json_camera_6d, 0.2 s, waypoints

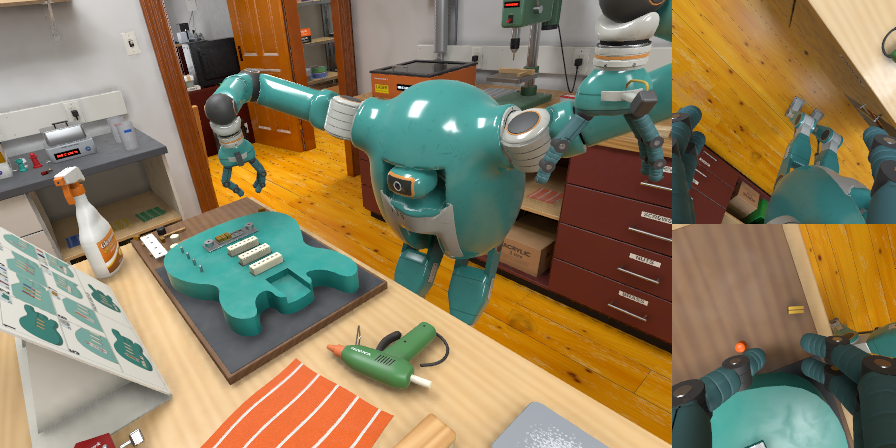R -236 -96 1109, 12 72 68, 91 -35 21, 28, tips 0 -23 145, 12 21 146, -12 22 147. L 386 -78 608, 11 87 47, -99 3 16, 126, tips 0 75 145, 12 -74 147, -12 -74 147. Base. Camera 1397, -11 -87 -48
{"right": {"position": [-0.236, -0.096, 1.109], "rotation": [-0.391, -0.597, 0.700, 0.912, -0.354, 0.207], "gripper": 0.028, "thumb": [0.000, -0.023, 0.145], "index": [0.012, 0.021, 0.146], "middle": [-0.012, 0.022, 0.147]}, "left": {"position": [0.386, -0.078, 0.608], "rotation": [-0.127, 0.486, -0.865, -0.986, 0.034, 0.164], "gripper": 0.126, "thumb": [0.000, 0.075, 0.145], "index": [0.012, -0.074, 0.147], "middle": [-0.012, -0.074, 0.147]}, "base": [0.000, 0.000, 0.000]}

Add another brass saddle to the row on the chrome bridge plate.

{"right": {"position": [-0.229, -0.099, 1.147], "rotation": [-0.585, -0.532, 0.612, 0.808, -0.449, 0.382], "gripper": 0.028, "thumb": [0.000, -0.024, 0.145], "index": [0.012, 0.021, 0.146], "middle": [-0.012, 0.022, 0.147]}, "left": {"position": [0.386, -0.078, 0.608], "rotation": [-0.128, 0.485, -0.865, -0.986, 0.034, 0.165], "gripper": 0.126, "thumb": [0.000, 0.075, 0.145], "index": [0.012, -0.074, 0.147], "middle": [-0.012, -0.074, 0.147]}, "base": [0.000, 0.000, 0.000]}
